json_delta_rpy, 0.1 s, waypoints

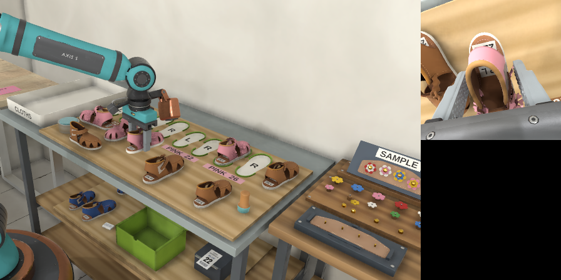R 496 -201 83, 0 0 -100, -4 100 0, 55. Base. Camera -169 -1122 675, 65 61 -45, 71 -71 7

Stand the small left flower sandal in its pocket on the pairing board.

{"arm": {"position": {"x": 155.5, "y": 16.8, "z": 35.2}, "rotation": {"roll": -0.1, "pitch": -0.1, "yaw": -1.1}, "grip": 0.45}}
